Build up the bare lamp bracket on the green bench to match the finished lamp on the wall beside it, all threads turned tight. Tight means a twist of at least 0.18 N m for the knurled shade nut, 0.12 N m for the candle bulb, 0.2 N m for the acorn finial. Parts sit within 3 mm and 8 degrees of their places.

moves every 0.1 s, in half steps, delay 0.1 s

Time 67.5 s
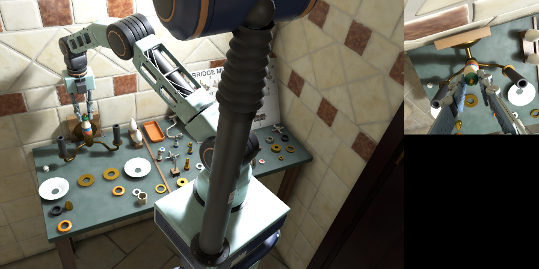C541 R413714508500600500591500542024e468603454

R500500500500500500509
hold
hold
R500498500
R500484500
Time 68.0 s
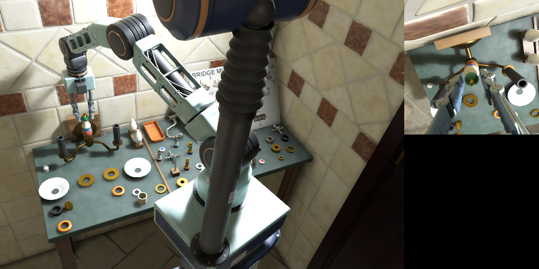C541 R413714508500600500591500542034e468603454

R500466500500498500500
R501448494500490500500
R499442486500480500500
R498458467500476500500
R499484446498474499500
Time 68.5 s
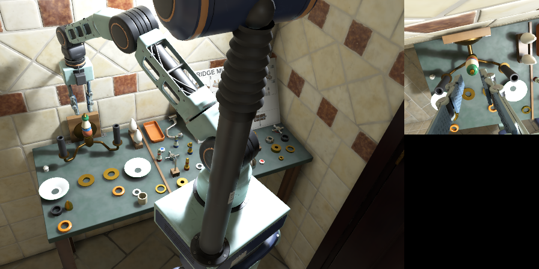C541 R413702505500600500585500553034e471595450

R498518423498468499500
R497542408500460500500
R498558400500456500500
R497566397500454500500
R497568397500454500500
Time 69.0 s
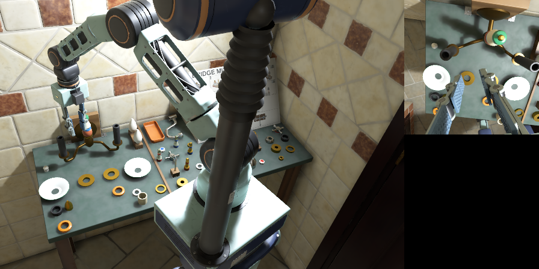C541 R412713481500600500560500580034e470589442

R498568395500452500500
R498566395500452500500
R499566398498454499500
R497562404498458499500
R500558412500460500500
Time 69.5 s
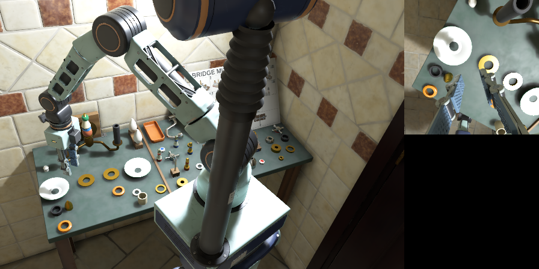C541 R412732453501600500521500598034e463592435

R499548426500466500500
R500538440500474500500
R498526460499484502500
R500518472497490501500
R501510487
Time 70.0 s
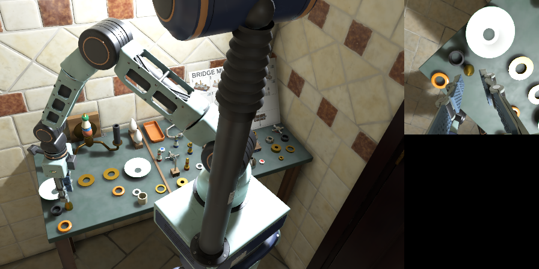C541 R412741439500600499499501600034e458597430

hold
R500500500500500500500
hold
R500502500
R500514500
R499530502
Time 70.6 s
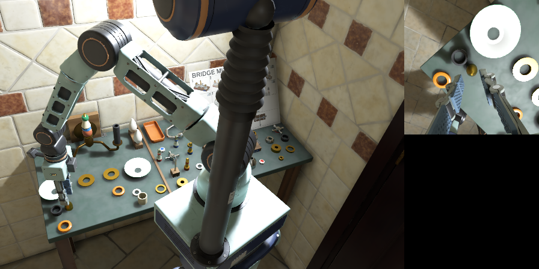C541 R412743438500600499499501600034e457598430

R499544502
R498550499
R498542499
R500528500
R500512500
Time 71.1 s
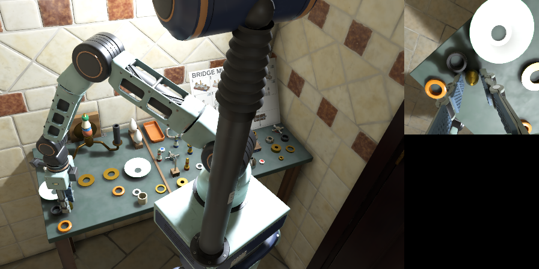C541 R411753438501600499499501600034e453606431

R502504501
hold
R500500500500500500485
hold
R500502500
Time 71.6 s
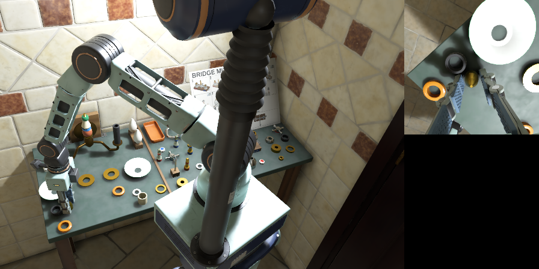C541 R412754438501600499499501600025e453606431

hold
hold
hold
R501484503
R500462509502498501500
R499440534500486500500
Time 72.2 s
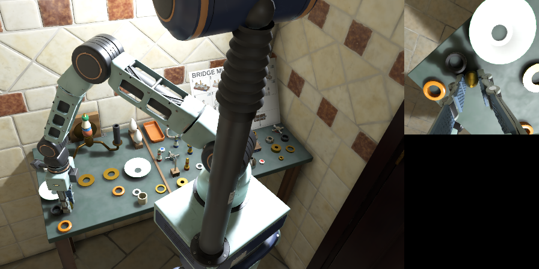C541 R412752439500600499498501600025e455603431

R502428561500470500500
R501420586500452500500
R503418599500440500500
R504420606500436500500e558476563
R503422608500434500500
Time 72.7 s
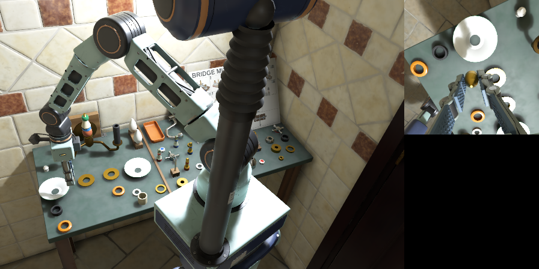C541 R412731458500600500460500592025e469594446

R501422607500434500500
R503424608500434500500
R502422609500432500500
R502424605500434500500
R503434596502440501500
